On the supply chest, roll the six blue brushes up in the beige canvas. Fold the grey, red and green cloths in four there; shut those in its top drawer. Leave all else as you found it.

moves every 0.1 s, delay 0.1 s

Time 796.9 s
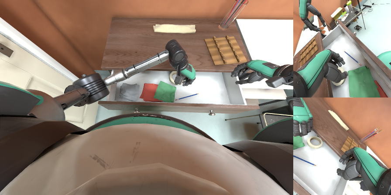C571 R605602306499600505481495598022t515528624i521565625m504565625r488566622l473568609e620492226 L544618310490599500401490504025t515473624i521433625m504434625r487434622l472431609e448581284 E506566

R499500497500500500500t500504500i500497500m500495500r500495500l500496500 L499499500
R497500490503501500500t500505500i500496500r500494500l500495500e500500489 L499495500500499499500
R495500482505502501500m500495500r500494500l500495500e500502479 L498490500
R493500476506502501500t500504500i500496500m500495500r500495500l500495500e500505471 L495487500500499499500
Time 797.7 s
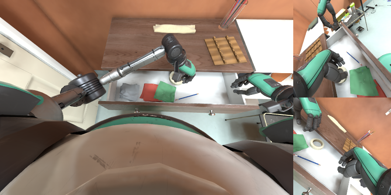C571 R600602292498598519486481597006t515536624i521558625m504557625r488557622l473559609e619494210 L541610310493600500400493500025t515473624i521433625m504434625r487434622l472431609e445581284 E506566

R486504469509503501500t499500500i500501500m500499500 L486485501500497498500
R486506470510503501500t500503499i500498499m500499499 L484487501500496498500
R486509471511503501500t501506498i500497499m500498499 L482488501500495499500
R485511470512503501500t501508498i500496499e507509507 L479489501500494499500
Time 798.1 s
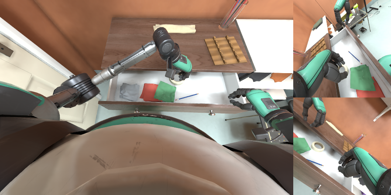C571 R594604280498594535491465593002t515539623i521556624m504555625r488557622l473559609e617496199 L535604310497600500400497495025t515473624i521433625m504434625r487434622l472431609e439581283 E506566

R484514470512503501500 L476489501500494499500
R485516472512503501500t500503499 L473490501500494499500
R485517476513503501500t499494502i500501501m500502501 L471491501500493499500
R485519480513503501500 L469492501500493499500
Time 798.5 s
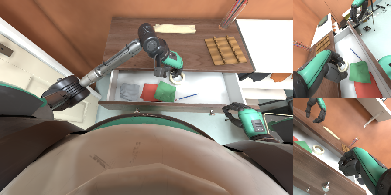C571 R588610268499585552496448585000t515544622i521555624m504554624r488557622l473559609e621504203 L524599310499600501401499485025t515473624i521433625m504434625r487433622l472431609e429582281 E506566

R485520486512502500500i500501501m500502501 L469492501500494499500
R486520492512502500500 L469493500499493500500
R485521497512502500500 L469494500499492500500
R484524499511502500500e497558528 L468494501500491500500
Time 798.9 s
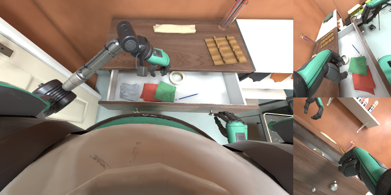C571 R581618262500574567500433574003t514538624i521556626m504556625r488557622l473559609e627526214 L510596310500600500403500475025t515473624i521433625m504434625r487433622l472431609e417581276 E506566

R484527499511502499500e491557520 L467495500500490501500
R484528499511502499500e485555513 L465495500500490501500
R485527500511502500500e482549508 L465495500500491500500
R487525501510501500500e480542502 L466496500500491500500
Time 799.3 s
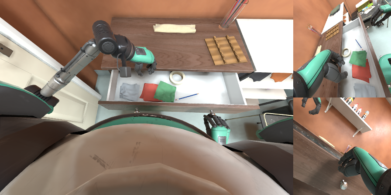C571 R574629262502561579501421561003t515538624i521556626m504556625r488557622l473559609e623550224 L495594311500600501408501461025t515473624i521433625m504434625r487433622l472431609e404578268 E506566

R490523503509501500500e481534498 L467497500499491501500
R493520507507501500500e484526497 L470497500499491501500
R496517510505501499500 L473498501500492500500
R498514513504500499500 L477498501500493500500
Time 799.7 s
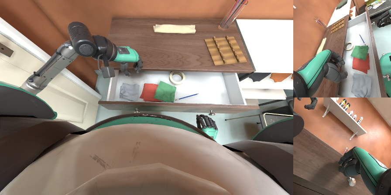C571 R570638265503550587502413550003t514538624i521556626m504556625r488557622l473559609e615566224 L482592311500600500414500449025t515473624i521433625m504434625r487433622l472431609e392571260 E506566

R498511513503500500500e492511500 L481498500500494501500
R499508511502500500500e494508497 L484499500500496501500
R500506507502500500500e496505498 L489500501500497500500
L495500500
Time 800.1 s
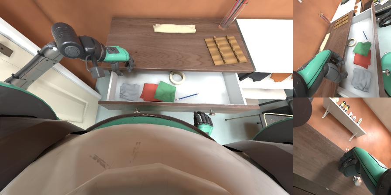C571 R570643270504546589502411546003t514538624i521556626m504556625r488557622l473559609e611572224 L473592311500600501418500442025t515473624i521433625m504434625r487433622l472431609e385564253 E506566

R500501501
hold
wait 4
R501499499
hold
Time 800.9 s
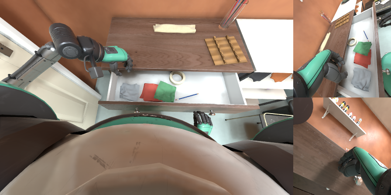C571 R570643270504545589502411545003t514538624i521556626m504556625r488557622l473559609e611572224 L473592311500600501419500442025t515473624i521433625m504434625r487433622l472431609e384563252 E506566

hold
R500500500
hold
R500500502
R500500505
R500500507
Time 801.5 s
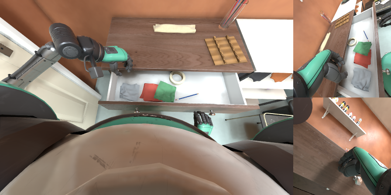C571 R570643270504545589502411545003t514538624i521556626m504556625r488557622l473559609e611572223 L473592311500600501419500442025t515473624i521433625m504434625r487433622l472431609e384563252 E506566

R500500507
R500500508
R501499509
R501499511
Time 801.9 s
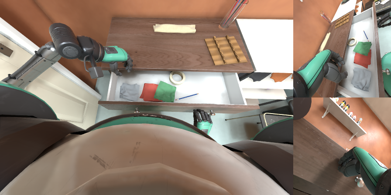C571 R570643273503545589502411545002t515538624i521555625m504556625r488557622l473559609e611572224 L473592311500600501419500442025t515473624i521433625m504434625r487433622l472431609e384563252 E506566

R501500515i500504501
R501501519i500506502m499504502 L500500502
R502502522i500507502m499506503
R502502522i500509503
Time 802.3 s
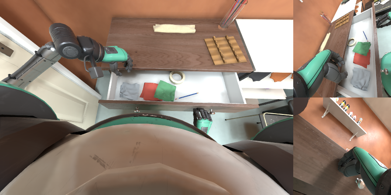C571 R570643277503545589502411545000t514538624i521551623m504552623r488556622l473559609e611572226 L473591311500600501419501442025t515473624i521433625m504434625r487433622l472431609e384563253 E506566

R502501521i501509503m500507504r499501500
R502501520i501510503m500508504
R502501520i501510503
R502501521i501511503m499509504
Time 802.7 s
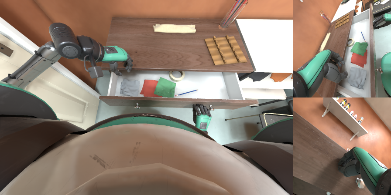C571 R570643282503545589502411545000t514538624i521552624m504553624r487557622l473559609e611572227 L473591311500600501419500442025t515473624i521433625m504434625r487433622l472431609e384563253 E506566

R502500522i501511503
R502500521i501512504m499509504r501500500
R502500521i501512504
R502500521i501513504m499510505
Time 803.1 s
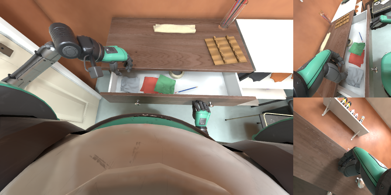C571 R571643288503545589502411545001t514538624i521553624m504554624r487557622l473559609e611572229 L473591311500600501419500442025t515473624i521433625m504434625r487433622l472431609e384563253 E506566

R502499521
R502499521i501513503
R502499521i501513503
R502499521i501514503m499510504
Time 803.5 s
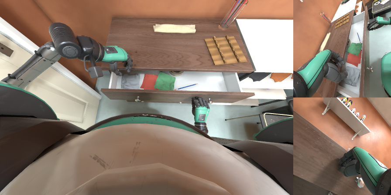C571 R571643293503546589502411546002t515538624i521554625m504555625r488557622l473559609e611572230 L473591311500600501419500442025t515473624i521433625m504434625r487433622l472431609e384563253 E506566

R502499521
R502499521
R502499521i501514503
R502498521
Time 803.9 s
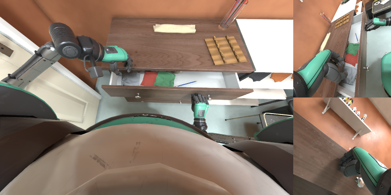C571 R571644299503546589502411546003t515538624i521556625m504556625r488557622l473559609e611572232 L473591311500600501419500442025t515473624i521433625m504434625r487433622l472431609e384563253 E506566

R502498521m500509503
R502498521
R502498521
R502498521e498499510
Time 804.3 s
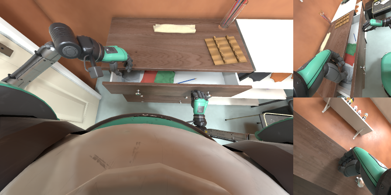C571 R571644304503546589502411546003t515538624i521556625m504556625r488557622l473559609e610573234 L473591311500600501419500442025t515473624i521433625m504434625r487433622l472431609e384563253 E506566

R502498521
R502498521
R502498521
R502498521i501514503
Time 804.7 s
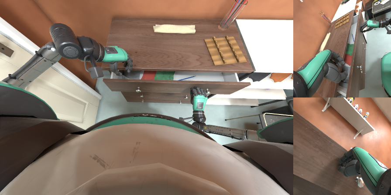C571 R571644310503546589502411546003t515538624i521556625m504556625r488557622l473559609e609573237 L473592311500600501419500442025t515473624i521433625m504434625r487433622l472431609e384563253 E506566

R503498520i501514504m499509504
R503498520
R502498520m499509503
R502498520i501514503
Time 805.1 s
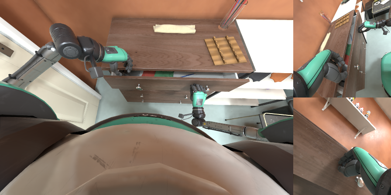C571 R571644315503546589502411546004t515538624i521556626m504557626r488557622l473559609e609573239 L473592311500600501419500442025t515473624i521433625m504434625r487433622l472431609e384563253 E506566

R503498518
R503498517i501515502m499507502
R502498516
R502498515m499506502
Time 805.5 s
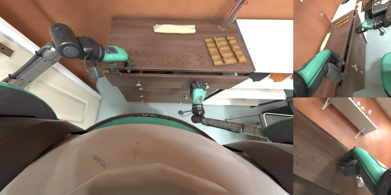C571 R571644320503546589502411546004t515538624i521556626m504558626r488557622l473559609e608574240 L473592311500600501419500442025t515473624i521433625m504434625r487433622l472431609e384563253 E506566

R503498514i501514503m500506503
R503498513
R502498513
R502498511
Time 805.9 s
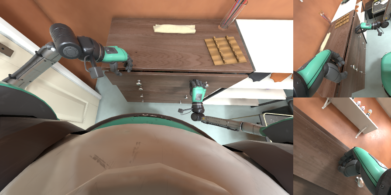C571 R572644322503545589502411545004t515538624i521557625m504557625r488557622l473559609e607574241 L473592311500600501419500442025t515473624i521433625m504434625r487433622l472431609e384563253 E506566

Rm499506503
hold
Ri501514504m500505503
hold
R502498509
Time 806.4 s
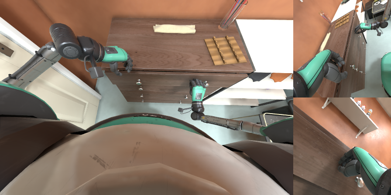C571 R572644323503546589502411545004t515538624i521556626m504557626r488557622l473559609e607574242 L473592311500600501419500442025t515473624i521433625m504434625r487433622l472431609e384563253 E506566

R502498512
R503498513
R503498513i501515503m499504502
R503498513i501516503
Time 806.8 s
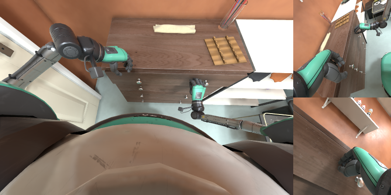C571 R572644325503546589502411546004t515538624i521556626m504557626r488557622l473559609e607574242 L473592311500600501419500442025t515473624i521433625m504434625r487433622l472431609e384563253 E506566

R503498514
R503498514
R503498514i501516502m500504501
R503498513
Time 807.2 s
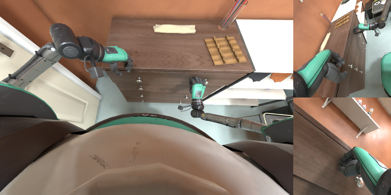C571 R572644327503546589502411546004t515538624i521556626m504557626r488557622l473559609e606575243 L473592311500600501419500442025t515473624i521433625m504434625r487433622l472431609e384563253 E506566

R503498513m500503501
R503498513
R503498513
R503498513
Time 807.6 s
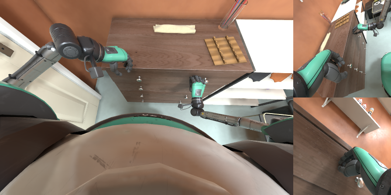C571 R572644330503545589502411545003t515538624i521556625m504556625r488557622l473559609e606575244 L473592311500600501419500442025t515473624i521433625m504434625r487433622l472431609e384563253 E506566

R504498513
R504498513m500504502
R504498512
R504498514i501516504
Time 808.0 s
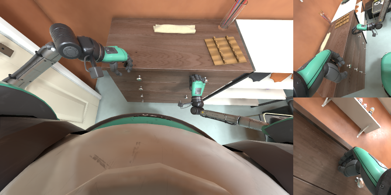C571 R572644331503545589502411545002t515538624i521555624m504555625r488557622l473559609e605575245 L473592311500600501419501442025t515473624i521433625m504434625r487433622l472431609e384563253 E506566

R504498516
R504499517m499507503
R500502502500500500500
R501502501i501519505m499510504
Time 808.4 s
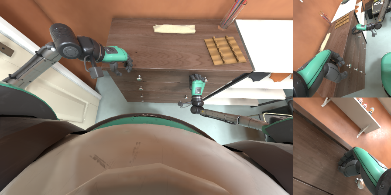C571 R572643332503545589502411545001t515538624i521554624m504554624r488557622l473559609e605575246 L473592311500600501419501442025t515473624i521433625m504434625r487433622l472431609e384563254 E506566

Ri501518504m500507503
hold
Ri501515503m500504502
Rm500503501
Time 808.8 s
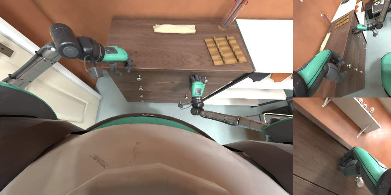C571 R572644330502546589501411546006t515538624i521558626m504559627r488557622l473559609e605575244 L473592311500600501419500442025t515473624i521433625m504434625r487433622l472431609e384563253 E506566

R501498506i501514503m500502501
R501497497i501513503
R501496487500501500500m500501500
R500497480i501511502m500498499
R500498478i500496499m500496498
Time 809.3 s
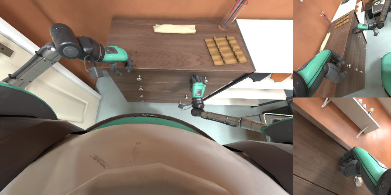C571 R572643327503546589502411546012t515538624i522569629m504560627r488557622l473559609e607574242 L473592311500600501419500442025t515473624i521433625m504434625r487433622l472431609e384563252 E506566

R500499485i499489498
Ri499489497
Ri499492497
Ri500495498
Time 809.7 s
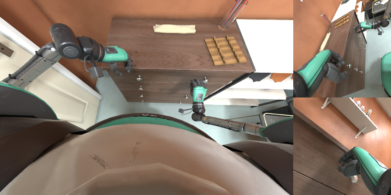C571 R572643321503546589502411546006t515538624i521560627m504557625r488557622l473559609e608573240 L473592311500600501419500442025t515473624i521433625m504434625r487433622l472431609e384563252 E506566

R501499499t500497500i500500499m500503500r500503500l500503500 Lt500503500i500497500m500497500r500496500l500497500
R501496492498500500500t500491500i500507500m500508500r500508500l500508500 Lt500508500i500491500m500491500r500491500l500491500
R501494483495500500500t500486500i500513500m500513500r500512500l500509500 Lt500513500i500487500m500486500r500489500l500487500
R501491477493500500500t500483500i500517500m500514500r500515500l500514500 Lt500516500i500484500m500484500r500487500l500484500
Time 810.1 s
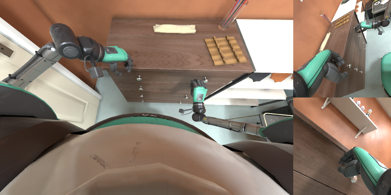C571 R572642320503547588502412547010t515534624i521559625m504560625r488561622l472562609e609572239 L473592311500600501419500442032t515476624i521430626m504430625r487429622l472427609e384563252 E506566

R502488474492500500500t500482500i500518500m500516500r500517500l500515500 Lt500518500i500483500m500483500r500485500l501487499
R503485474491500500500t500482500i500518500m500517500r500513500l500520500 Lt500518500i500483500m500483500r500482500l501488497
R504484475491500500500t500482500i500517500m500519500r500516500l501515499 Lt500517500i500486500m500483500r500481499l500489496
R504483478491500501500t500482500i500516500m500519500r500518500l500516495 Lt500515498i500486498m500485499r500484499l500489495
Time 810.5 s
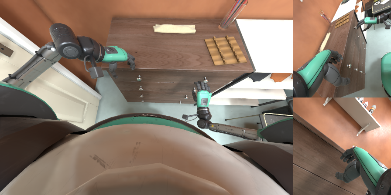C571 R573637309504557582502418557053t515513624i521582625m504580625r488580622l472583610e617563233 L473592311500600501419500442074t515498625i521408626m504408626r487410622l473409608e384563252 E506566

R505482481491500501500t501483499i500517499m500518500r500519500l500513494 Lr500489499l500492496
R506480484490500500500t501487499i500513499m500514500r500516499 Lm500496500r500495500l500495497
R507478485489500500500t500492499r500509499 Lt500501500l499497498
R508476487489500501500t500497499l499506497
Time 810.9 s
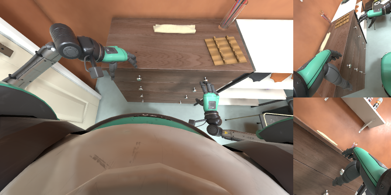C571 R575630300503569572502427569096t515491624i521604625m504603626r488603622l473598606e623550227 L473592311500600501419500442096t515512623i521395624m504394625r487393621l473397603e384563252 E506566

R508474488489500501500l499506497
R509474490490500501500
R509475492490500501500
R507479495492500500500
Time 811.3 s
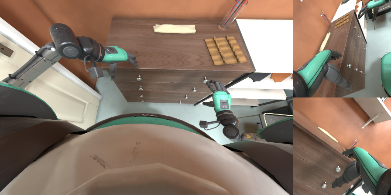C571 R579620294503580560503440580096t515488623i521604625m504606626r488606621l472604602e627532221 L473592311500600501419500442096t515512623i521394624m504394625r487393622l472396602e384563252 E506566

R504485497495500500500
R502492498
R501497499499500500500
hold
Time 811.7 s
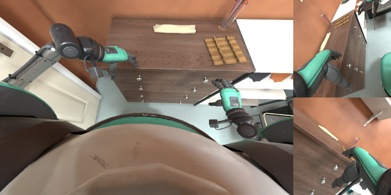C571 R581613292503585553503447585096t515488623i521604625m504606626r488606621l472605602e627521218 L473592311500600501419500442096t515512623i521394624m504394625r487393622l472396602e384563252 E506566

hold
hold
hold
hold
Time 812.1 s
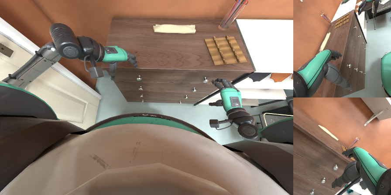C571 R581613292503585552503448585096t515488623i521604625m504606626r488606621l472605602e627521218 L473592311500600501419500442096t515512623i521394624m504394625r487393622l472396602e384563252 E506566

hold
hold
hold
hold
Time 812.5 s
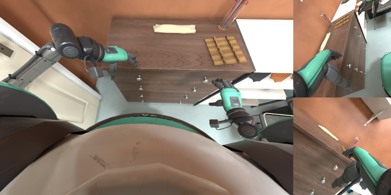C571 R581613292503585552503448585096t515488623i521604625m504606626r488606621l472605602e627521218 L473592311500600501419500442096t515512623i521394624m504394625r487393622l472396602e384563252 E506566

hold
hold
hold
hold
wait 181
done
